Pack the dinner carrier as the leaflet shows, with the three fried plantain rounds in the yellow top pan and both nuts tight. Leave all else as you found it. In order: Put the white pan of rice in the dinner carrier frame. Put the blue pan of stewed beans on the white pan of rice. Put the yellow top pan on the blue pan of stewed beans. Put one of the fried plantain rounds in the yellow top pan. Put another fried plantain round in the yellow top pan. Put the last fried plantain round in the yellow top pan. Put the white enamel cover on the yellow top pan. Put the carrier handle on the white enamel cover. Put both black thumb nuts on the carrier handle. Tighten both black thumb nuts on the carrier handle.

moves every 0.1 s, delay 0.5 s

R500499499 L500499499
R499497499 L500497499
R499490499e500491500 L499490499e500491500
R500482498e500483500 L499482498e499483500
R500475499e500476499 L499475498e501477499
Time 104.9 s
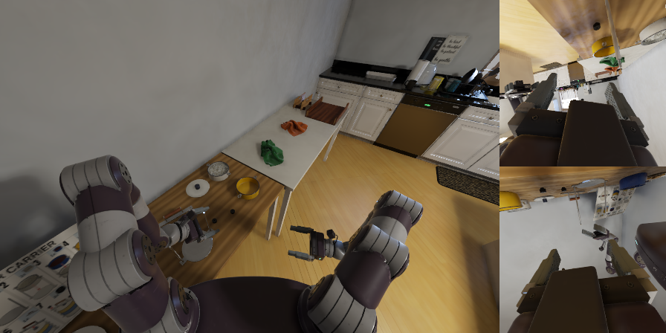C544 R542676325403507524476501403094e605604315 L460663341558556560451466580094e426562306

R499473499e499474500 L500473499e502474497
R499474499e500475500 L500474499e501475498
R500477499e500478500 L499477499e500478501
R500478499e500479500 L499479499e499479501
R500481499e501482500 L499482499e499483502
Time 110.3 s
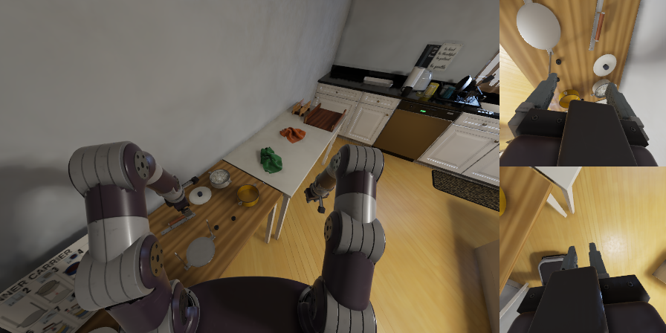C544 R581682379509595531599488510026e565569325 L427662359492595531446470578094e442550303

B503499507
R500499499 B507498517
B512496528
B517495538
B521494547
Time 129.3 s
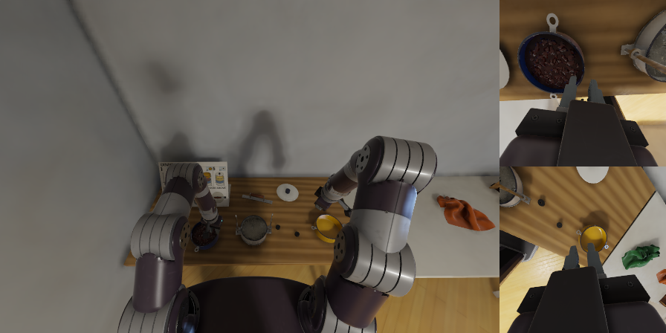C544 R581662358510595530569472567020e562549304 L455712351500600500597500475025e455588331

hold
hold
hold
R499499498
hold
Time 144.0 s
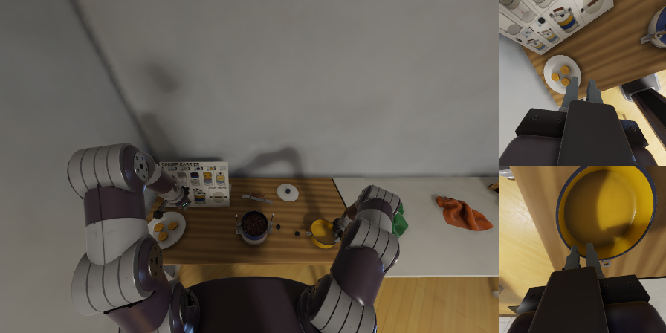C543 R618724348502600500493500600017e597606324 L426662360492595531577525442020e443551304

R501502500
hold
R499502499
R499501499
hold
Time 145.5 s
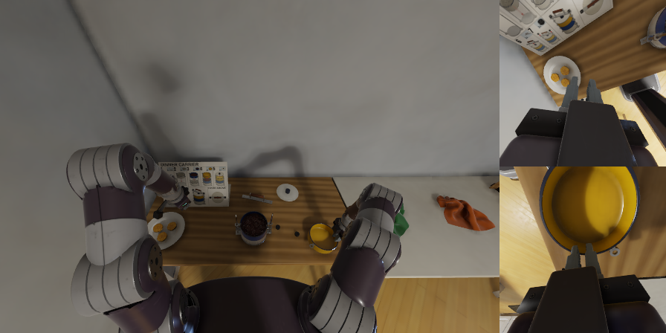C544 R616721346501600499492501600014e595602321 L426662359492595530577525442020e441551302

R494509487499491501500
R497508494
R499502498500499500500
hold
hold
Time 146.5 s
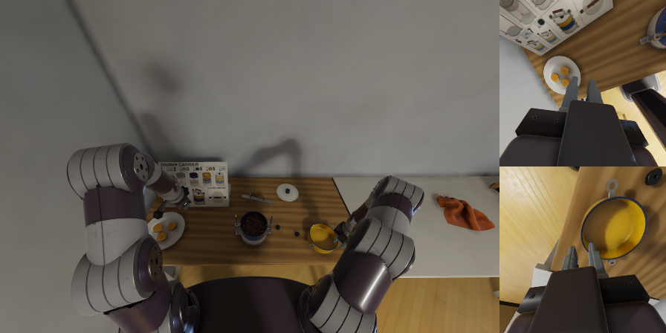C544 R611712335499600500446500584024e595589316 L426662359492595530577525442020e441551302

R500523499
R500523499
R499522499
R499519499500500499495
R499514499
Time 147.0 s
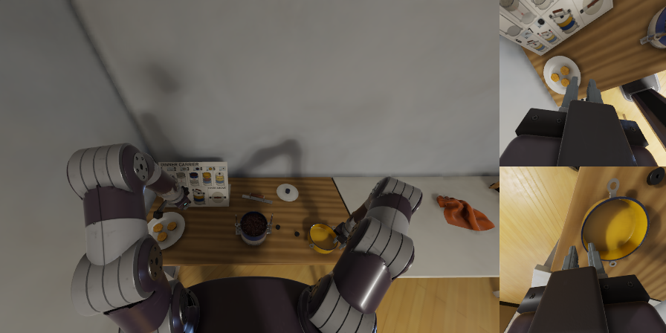C544 R611715335499600500446500584021e596590317 L426662359492595530577525442020e441551302

R499510499
R500505499501500500500
hold
R499499499
hold
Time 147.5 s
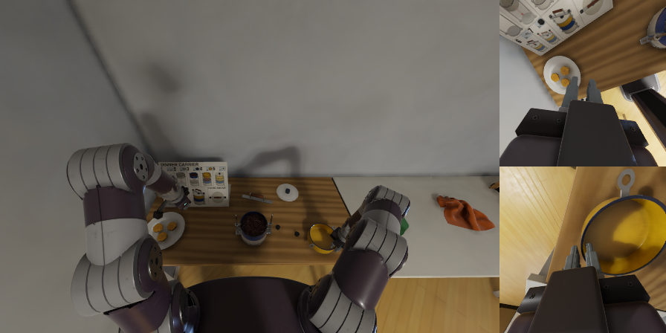C544 R611727335500600499446500584016e597602319 L426662359492595530577525442020e441551302

hold
R499499499500500500484
hold
R500499499
hold
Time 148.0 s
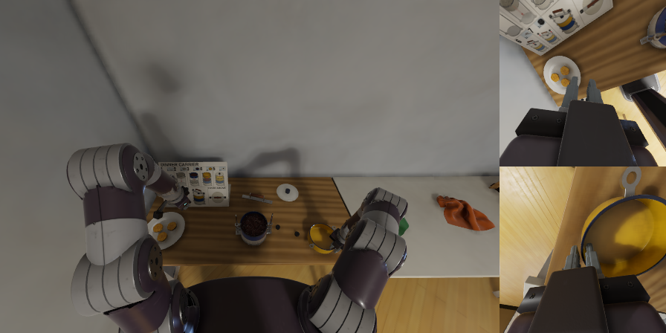C544 R611729335500600500446500584016e598605319 L426662359492595530577525442020e441551302

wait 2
R497491500
R494482502
R486473506500501500500
R476466509500502500500
R468461513500504500500
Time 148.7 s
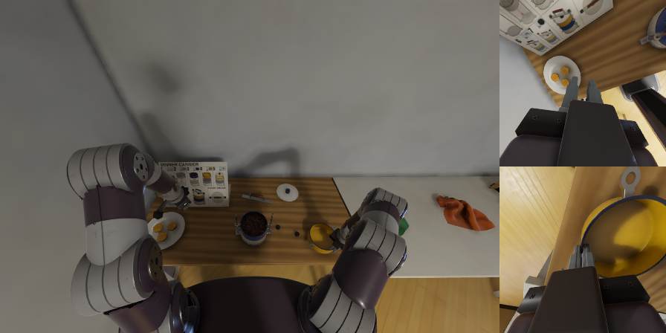C544 R611729335500600500446500584005e598605319 L426662359492595530577525442020e441551302

R462460516500505501500
R459460517500506501500
R459460517500507501500
R459459517500508501500
R459459517500509501500
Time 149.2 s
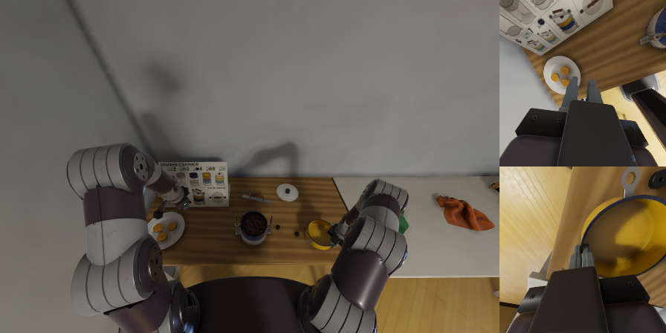C544 R606719337500600500447500585005e592595320 L426662359492595530577525442020e441551302

R459459516500510501500
R459460516500510501500
R458462518500509501500
R456465518500509501500
R452472519500508500500
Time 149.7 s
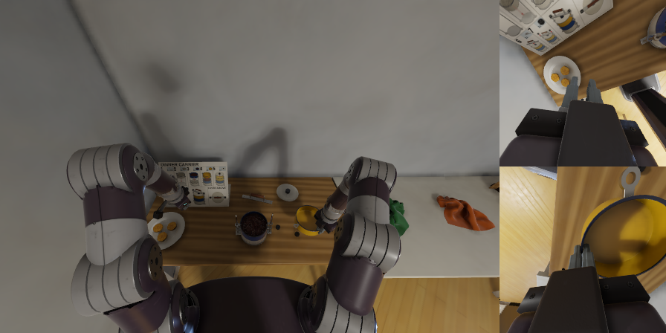C544 R585698346500600500458500591005e574575322 L426662359492595530577525442020e441551302

R449480520501507500500
R446489521501507501500
R445496521501508501500
R445498521501509501500 L500499499
R445499520501508501500
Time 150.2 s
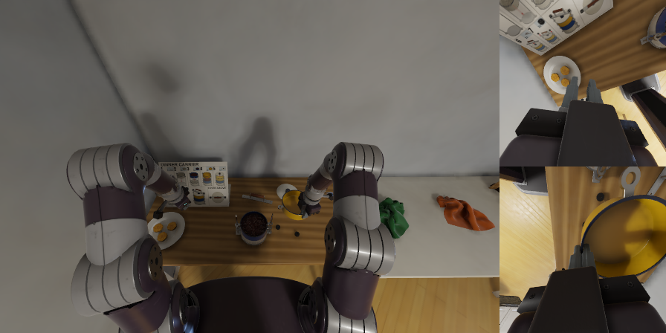C544 R563678356500600499475501597005e556562319 L426662359492595530577525442020e441551302

R447499519501507501500
R452498517501505501500
R464498513
R477499508501499501500
R489499503
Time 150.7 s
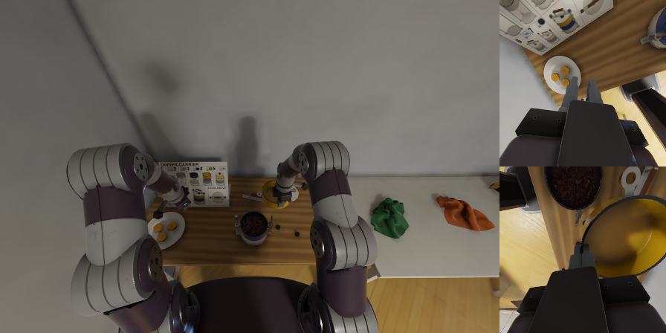C544 R535672367501600499489501599005e540563321 L426662359492595530577525442020e441551302

hold
R501498500501500501500
hold
hold
R500499499501500500500
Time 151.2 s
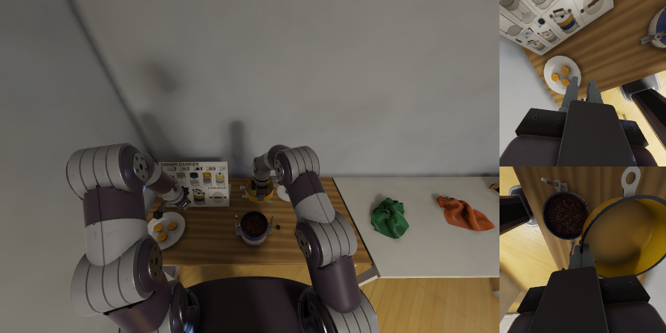C544 R513672374501600499496501600005e528570324 L426662358492595530577525442020e442551301

hold
hold
hold
hold
hold
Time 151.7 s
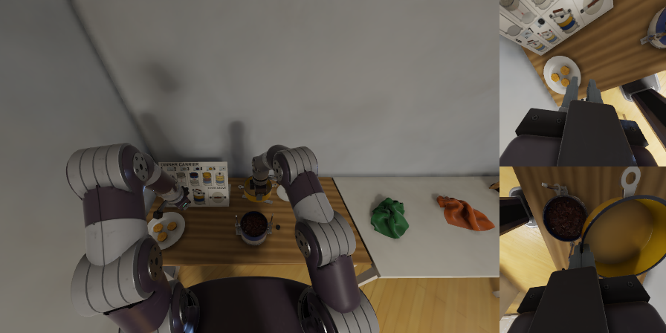C544 R512672375500600499495501600005e528570324 L426662359492595530577525442020e442551302

R502499499
hold
R502498499
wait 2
R499500491
R497501482
R495501474501499500500
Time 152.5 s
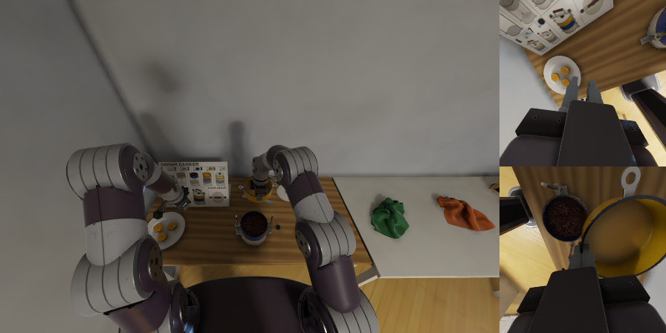C544 R512673375500600500495500600005e528570324 L426662359492595530577525442020e442551302

R494502468
R493502466
R494503466
R495505468
R497506471500499500500
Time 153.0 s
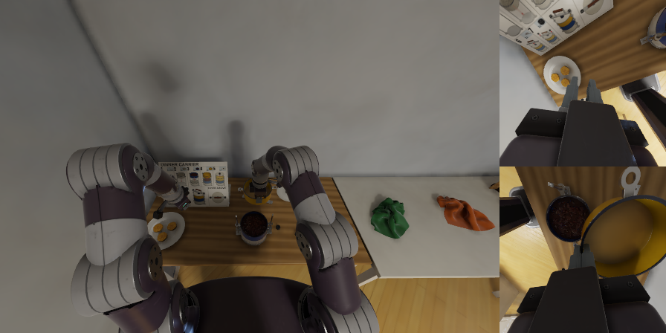C544 R511673370500600500495500600005e527568323 L426662358492595530577525442020e442551301

R499508474
R501510477
R502513482
R502515487
R501517493
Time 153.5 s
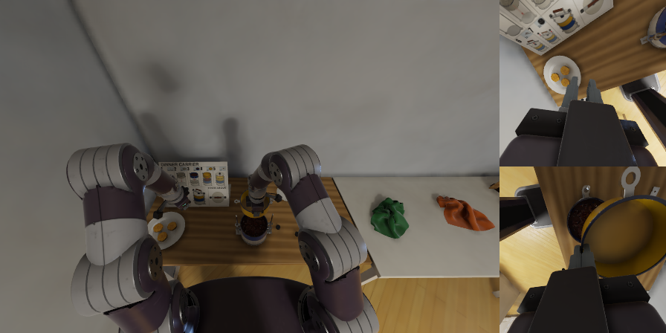C544 R508676353500600501494499600005e524563316 L426662359492595530577525442020e442551302

R500517497
R500514499
R501512498
R501511499
R501513500
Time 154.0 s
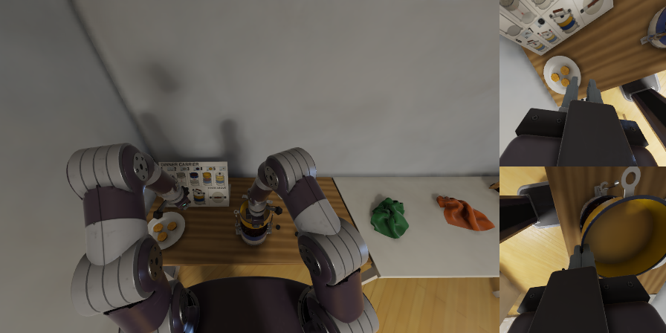C544 R508684344500600500494500600005e522564315 L426662359492595530577525442020e442551302

R501515501
R501518500
R500518500
R501515501
R501510501
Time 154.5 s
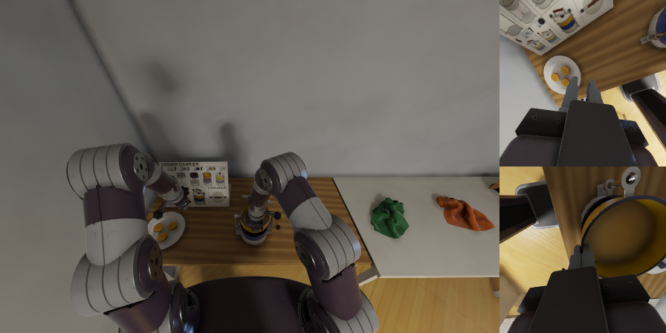C543 R508692344500600500494500600005e520570319 L426662359492595530577525442020e442551302

R501508500
R500504500
R500502500
hold
hold
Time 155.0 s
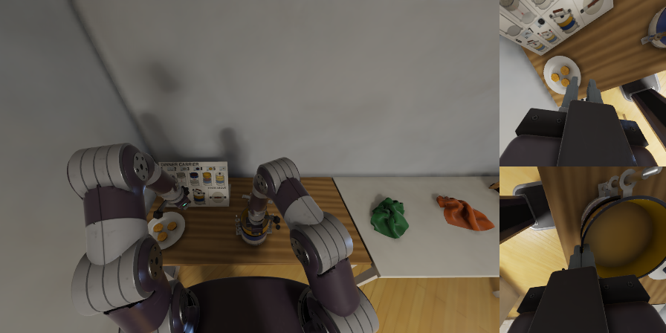C544 R508701344500600500494500600005e518577322 L426662359492595530577525442020e442551302

R500498500
R499496500498499501500
R499494500499500503500
R499493500500499504500e505495504 Le500500499
R499494500500499505500
R499496500501500505500
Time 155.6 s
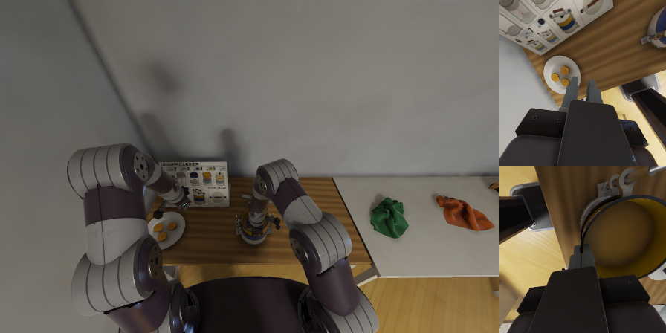C543 R508702344499600502494498600005e518579323 L426662359492595530577525442020e441551303

R500497500501500504500
R500497500501500504500
hold
hold
hold
